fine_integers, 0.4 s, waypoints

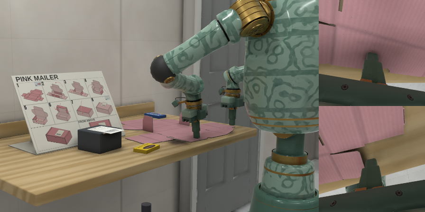R 361 -162 37, 0 0 -100, -7 -100 0, 0. L 368 81 15, 1 -17 -98, 0 -98 17, 0. Base. Camera -669 1373 386, 69 -71 -15, -72 -70 1
36084,-16231,3697,31368,-1169,-70,0,36777,8103,1527,29671,-13,96,0,0,0,0

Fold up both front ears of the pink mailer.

36220,-16261,3303,31372,-1178,-95,0,36734,8048,1137,29628,-8,72,0,5,-6,0
